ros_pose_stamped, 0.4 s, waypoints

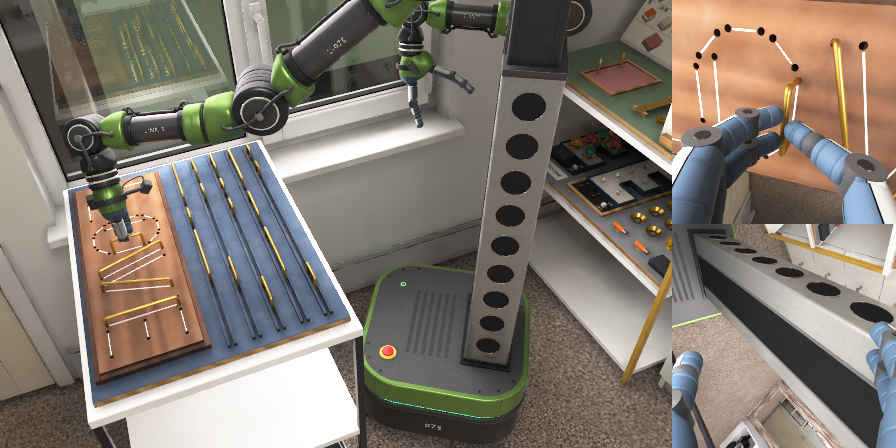R 66 -145 910, -65 27 -71, -76 -20 62, 126, tips 0 -75 146, 12 74 147, -12 74 147. L 673 387 862, 12 -17 -98, -56 80 -21, 1, tips 0 9 146, 12 -9 147, -12 -9 146. Base. Camera -48 1239 1754, 21 -72 -67, -97 -24 -5
right_pose: {position: {x: 0.0664, y: -0.1452, z: 0.9104}, orientation: {x: 0.686, y: -0.621, z: -0.358, w: 0.125}}
right_gripper: {position: 0.1261}
right_thumb: {thumb_x: 0.0000, thumb_y: -0.0749, thumb_z: 0.1456}
right_index: {index_x: 0.0115, index_y: 0.0736, index_z: 0.1467}
right_middle: {middle_x: -0.0115, middle_y: 0.0736, middle_z: 0.1467}
left_pose: {position: {x: 0.6732, y: 0.3873, z: 0.8619}, orientation: {x: -0.301, y: 0.948, z: -0.101, w: 0.032}}
left_gripper: {position: 0.0011}
left_thumb: {thumb_x: 0.0000, thumb_y: 0.0090, thumb_z: 0.1457}
left_index: {index_x: 0.0115, index_y: -0.0092, index_z: 0.1466}
left_middle: {middle_x: -0.0115, middle_y: -0.0092, middle_z: 0.1465}
base: {forward: 0.0000, left: 0.0000, turn_left: 0.000}

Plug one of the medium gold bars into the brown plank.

right_pose: {position: {x: 0.0665, y: -0.1445, z: 0.9105}, orientation: {x: 0.688, y: -0.619, z: -0.358, w: 0.124}}
left_pose: {position: {x: 0.6704, y: 0.3890, z: 0.8403}, orientation: {x: -0.300, y: 0.948, z: -0.099, w: 0.032}}
left_gripper: {position: 0.0000}
left_thumb: {thumb_x: 0.0000, thumb_y: 0.0017, thumb_z: 0.1429}
left_index: {index_x: 0.0115, index_y: -0.0036, index_z: 0.1449}
left_middle: {middle_x: -0.0115, middle_y: -0.0036, middle_z: 0.1448}
